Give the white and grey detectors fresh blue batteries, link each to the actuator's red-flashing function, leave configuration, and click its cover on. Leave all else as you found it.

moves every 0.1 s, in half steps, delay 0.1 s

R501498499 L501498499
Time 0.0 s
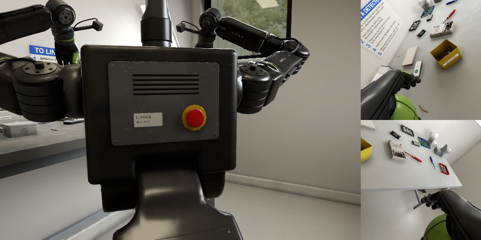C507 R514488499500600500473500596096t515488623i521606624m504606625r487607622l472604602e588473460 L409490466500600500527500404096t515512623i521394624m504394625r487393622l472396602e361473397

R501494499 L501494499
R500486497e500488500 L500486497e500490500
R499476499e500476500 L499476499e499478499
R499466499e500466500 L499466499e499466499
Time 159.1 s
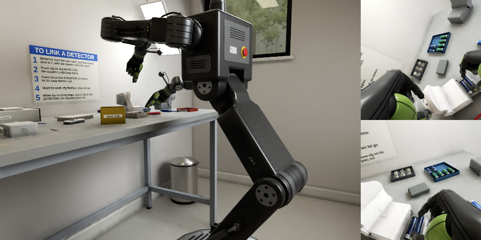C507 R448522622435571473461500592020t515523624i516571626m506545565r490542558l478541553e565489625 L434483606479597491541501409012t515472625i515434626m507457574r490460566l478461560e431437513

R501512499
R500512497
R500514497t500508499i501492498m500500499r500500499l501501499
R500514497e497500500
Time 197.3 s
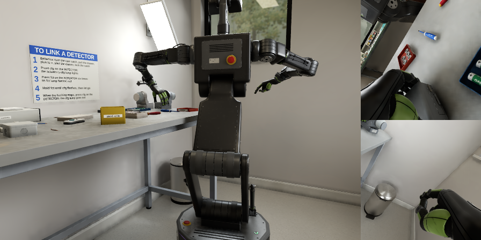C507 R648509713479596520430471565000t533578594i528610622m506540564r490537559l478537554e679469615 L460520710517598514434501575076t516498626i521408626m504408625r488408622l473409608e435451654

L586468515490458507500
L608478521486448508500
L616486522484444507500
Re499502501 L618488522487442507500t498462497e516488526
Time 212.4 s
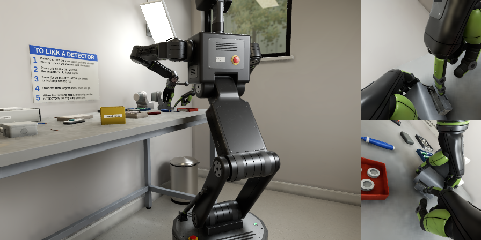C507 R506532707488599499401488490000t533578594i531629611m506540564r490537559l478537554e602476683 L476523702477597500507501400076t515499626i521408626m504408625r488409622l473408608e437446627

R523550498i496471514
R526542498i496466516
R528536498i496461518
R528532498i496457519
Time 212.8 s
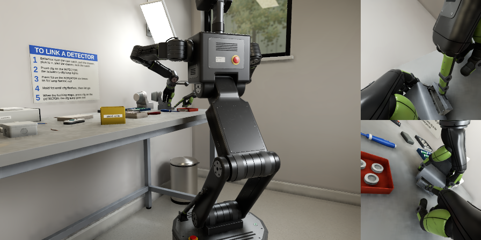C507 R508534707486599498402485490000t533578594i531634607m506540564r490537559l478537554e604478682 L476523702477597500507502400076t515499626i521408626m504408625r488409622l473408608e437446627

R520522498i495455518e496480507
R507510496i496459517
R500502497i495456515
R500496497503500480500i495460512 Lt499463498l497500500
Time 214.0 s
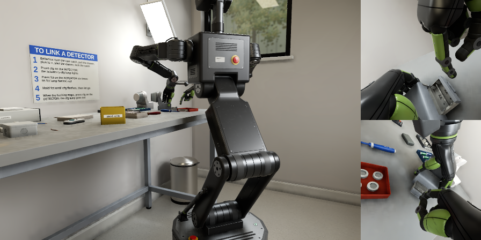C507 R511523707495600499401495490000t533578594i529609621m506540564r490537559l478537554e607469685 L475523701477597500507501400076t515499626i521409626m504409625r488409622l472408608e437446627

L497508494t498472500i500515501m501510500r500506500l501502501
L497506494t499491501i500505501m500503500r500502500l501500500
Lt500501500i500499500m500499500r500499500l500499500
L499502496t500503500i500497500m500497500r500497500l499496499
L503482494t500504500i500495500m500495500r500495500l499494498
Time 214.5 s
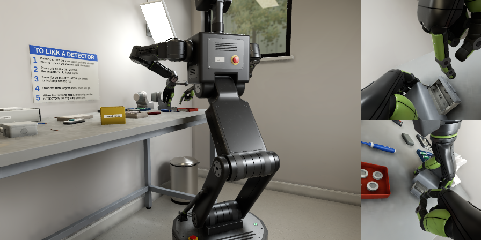C507 R511523707495600499401495490000t533578594i529609621m506540564r490537559l478537554e607469685 L475523702477597499507501400079t515501625i521407626m504408625r488408622l473409608e437446627

L509458497t500508498i500492499m500485499r500486500l500490495
L514434500t500508498i500490498m500488500r500488500
L518422499l499492496
L520414500m500499500l499496498e507454499
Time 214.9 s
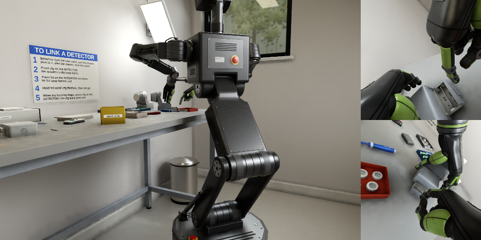C507 R511523707495600499401495490000t533578594i529609621m506540564r490537559l478537554e607469685 L477513702477597499507500400096t515510624i521396625m504394625r488394622l473398603e437440626

L520412500e510450499
L517428500e510460499
L511450500
L506472500
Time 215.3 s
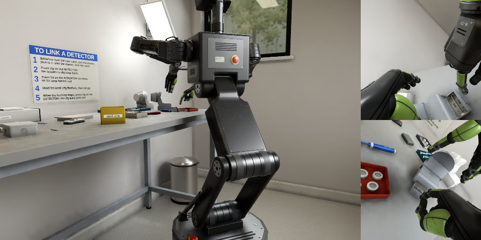C507 R511523707495600499401495490000t533578594i529609621m506540564r490537559l478537554e607469685 L481498702477597499507500400096t515512623i521394624m504394625r488394622l472395602e438432626

hold
hold
hold
Lm500501500
Li499500500m500515500r500507501l500502501
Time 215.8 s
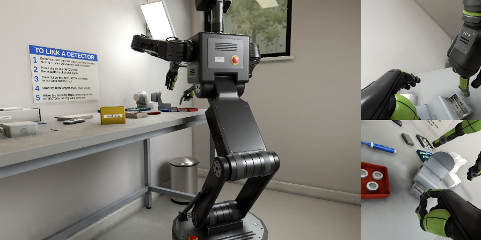C507 R511523707495600499401495490000t533578594i529609621m506540564r490537559l478537554e607469685 L482495702477597498507500400096t515512623i521394624m504394625r488394622l472395602e439431626

Li496500500m501547485r500535497l501520507
Li495500500m502555465r502562471l505552499
Lm502541453r502553451l507562471
L500498497m502517465r503527451l505541453
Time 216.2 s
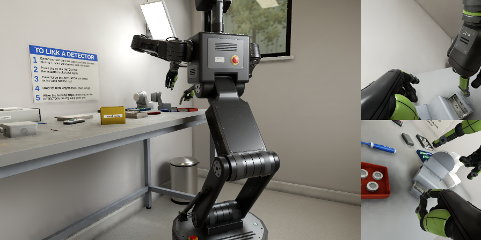C507 R511523707495600499401495490000t533578594i529609621m506540564r490537559l478537554e607469685 L482495702477597498507500400074t515512623i516395624m505452591r489455594l477448599e439431626

Ll502513462
Lm500501495l501500485
Lr500499497l501500498
Rt500499502i499500500 Lr500500498l500500498
Rt498485515i495500501m500500502 Lr500500499l500500498
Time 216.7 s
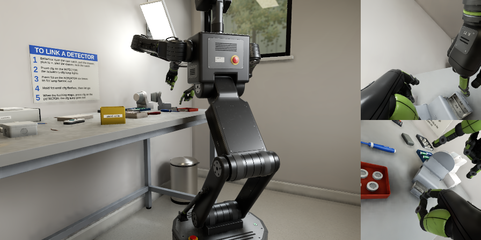C507 R511523707495600499401495490000t533578594i529609621m506540564r490537559l478537554e607469685 L482495702477597498507500400071t515512623i516396624m506456575r490460567l479462563e439431625

Rt493456530i492498502m500501505r500501501l501500501
Rt488430529i491495503m500502507r500501503 Ll500500499
Rt488435515i493496501m501501506r500502506l501501504
Rt488452500i494498501m501502505 Ll500499499
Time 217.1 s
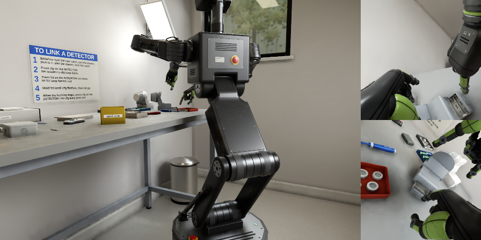C507 R511523707495600499401495490035t525524628i520607624m506541570r490538561l478537555e607469685 L482495702477597498507500400071t515512623i516396624m506456575r490460566l479462561e439431625

Rt493475495m500502504
Rt496487497
Rr500501501l500501501
hold
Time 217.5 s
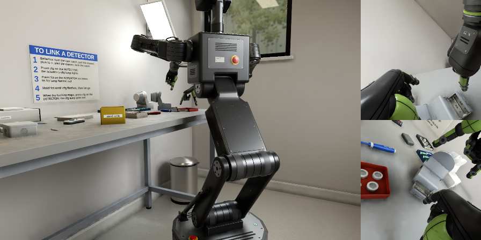C507 R511523707495600499401495490070t516490624i515606623m506543574r490540565l479538559e607469685 L482495702477597498507500400071t515512623i516396624m506456575r490460566l478461560e439431625

hold
hold
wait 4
R496470496500520500500t500513501i500485502 L492478497500502500500t500493501i499508501
R490442493500542497500t500516501i500481502e508452509 L476462495500506497500t500489501i499512501
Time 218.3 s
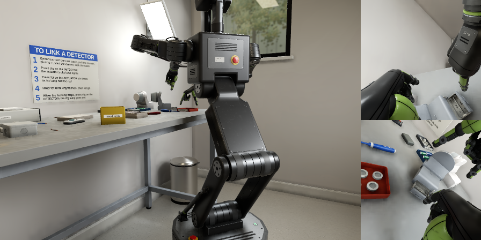C507 R511523707495600499400495492071t515488623i515605624m506544574r490540566l478539559e607469685 L481495702477597498507500400071t515512623i516396624m506456575r490460566l479461560e439431625

R486424488499554496500t500514501i500484501e504438510 L438468487499516493500t500486501i500511500
R485418487497560497500t500512500i500488500e497440508 L397486482499526490500t500488500i500506499
R483416488494562500500t500513500i500488500 L373496480497532489500t500488500i500508499
R485418490490560504500t500513500i500488500 L369498482497532489500t500487500i500512500
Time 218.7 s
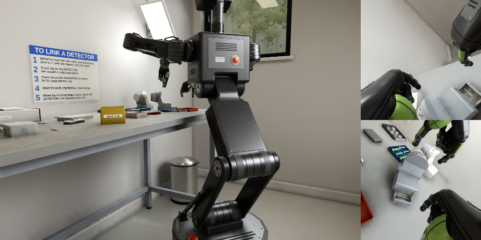C507 R508504705497600499408497538038t515510625i515581625m506544574r490540566l478539559e608454687 L461489699483599500489498401045t515494624i515411625m506456575r490460566l479461560e426433610

R489424491486556511500t500511500i500495500 L372498482499532487500t500488500i500512500
R493428493481554518500t500502500i500496500 L372498482497534489500t500489500i500512500
R497434494480550525500t500502500 L373496483497534491500t500491500i500512500e485530473
R499438496478546532500t500500499 L379500483497532491500t500492500i500512500e496526496
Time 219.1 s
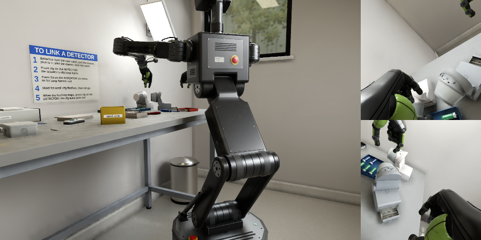C507 R505490704485599492428495569026t515518625i515575625m506544574r490540566l478539559e607450687 L436489697492600501468498405025t515481625i515425625m506456575r490460566l479461560e420439599

R500444494475542535500t500507499i500493499m500500498r500500499l501500499 L390514484499530490500t500491500i500506500e502532520
R500450494477538533500t500502500i500497500m500500499r500500501l501500500 L404530487499528493500t500497500i500506500
R500450494478536535500t500508499i500492498m500500498r500500499l501500499 L428556491499520496500t500496500i500503500
R499448493475540540500t500498500i500503500m500500501r500500501l500500501 L458586493499512499500t500496499i500505499
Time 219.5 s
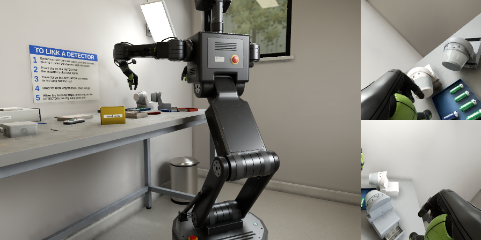C507 R503478702457589485454493589020t515522624i516570625m506543573r490540566l479539559e611450686 L413494694499600500449500414013t515473625i515435626m506456574r490460566l479461560e420446602

R500450492477538539500e509510497 L482590495t501484496i502515495m500500497r500500498l500500498
R500456492480532531500e504504499 L496568496501502501500t500495499i501506499m500500499r500500499l500500499e507532513
R502470493487522521500 L502540496t501490497i502509497m500500498r500499498l501500498
R500484497 Lt499507502i498491503m500500502r500500501l501500501
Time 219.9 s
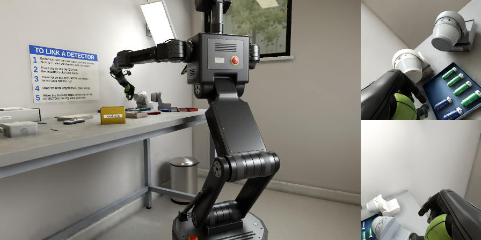C507 R502467701432572487480499598023t515521624i516572625m506543574r490540566l479539560e614453686 L409512693501600500445500416000t516463623i517445623m506456573r490460565l478461559e422456606

Li498491502
hold
hold
L503496497
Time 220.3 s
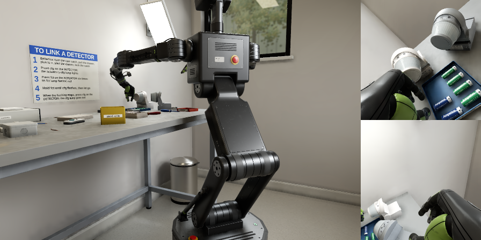C507 R502467701430571488482500598023t515520624i516573625m506543574r490540566l479539560e614453686 L409513694500600500445500416008t515469624i515438625m506456575r490460566l479461559e422456606

hold
R506496497
hold
hold
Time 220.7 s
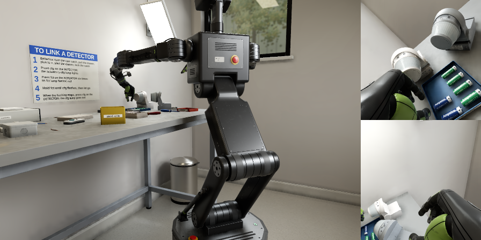C507 R502466701430571488482500598023t515520624i516573625m506543574r490540566l479539560e614453686 L409513693500600500445500416008t515470624i515437625m506456575r490460566l479461559e422456606

L506500497
L516512493
L526526486
L526534486
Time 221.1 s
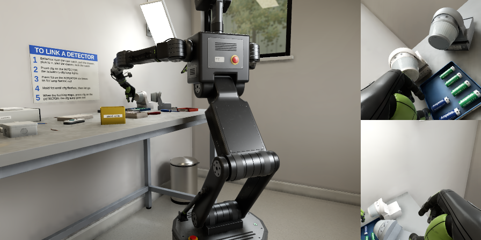C507 R502466701431571488482500598023t515520624i516573625m506543574r490540566l479539560e614453686 L410515693500600500445500416008t515470624i515437625m506456575r490460566l479461559e422456605

L521534491
L514532495
L506526497
L501512499
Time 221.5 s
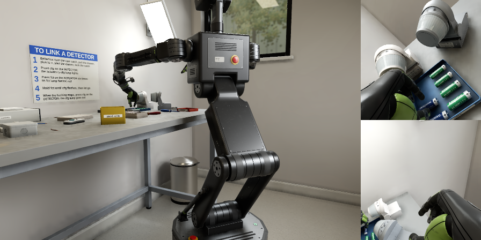C507 R502466701431571488482500598023t515520624i516573625m506543574r490540566l479539560e614453686 L414523691500600500445500416008t515470624i515437625m506456575r490460566l479461559e421460602

L504502499
hold
hold
hold
L501496499
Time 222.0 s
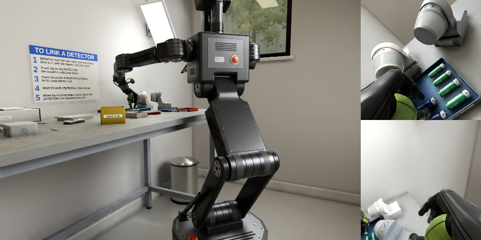C507 R502466701431571488482500598023t515520624i516573625m506543574r490540566l479539560e614453686 L414525691500600500445500416008t515470624i515437625m506456575r490460566l479461559e421461602

L501498499
L503504500
L504508499
L503508497
L503508497
